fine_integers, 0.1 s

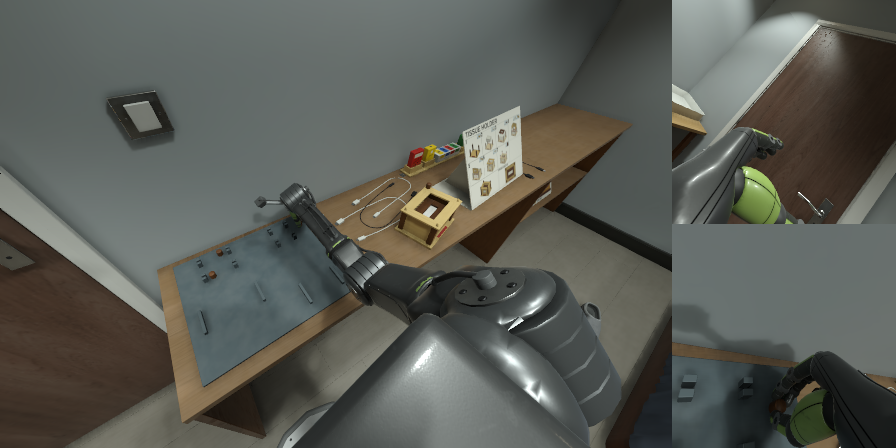R 633 -342 28, 1 0 -100, 80 -61 0, 9, tips 15 34 124, 24 58 126, 6 58 125, -10 40 62, -21 39 56. L 255 437 388, 90 -44 0, -42 -85 -33, 96, tips 15 12 123, 21 -106 124, 4 -106 125, -13 -107 122, -28 -104 102. Base. Head -40 45. Camera 82 -52 633, 54 -45 -71, -64 -77 0
63293,-34247,2757,28119,13931,62,892,1521,3395,12385,2430,5761,12569,640,5814,12458,-969,3989,6195,-2081,3937,5622,25525,43725,38756,19954,-8314,21571,9600,1503,1196,12309,2111,-10564,12424,396,-10617,12530,-1256,-10691,12154,-2815,-10436,10222,0,0,0,-6989,7918

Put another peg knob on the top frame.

63255,-34292,3391,28118,13932,63,0,1690,5057,11780,2196,4682,12253,608,5175,12148,-969,3989,5895,-2081,3937,5423,25522,43721,38758,19953,-8320,21575,9600,1501,1195,12310,2112,-10563,12425,396,-10616,12531,-1257,-10692,12153,-2816,-10436,10223,2,2,-1,-6973,7916
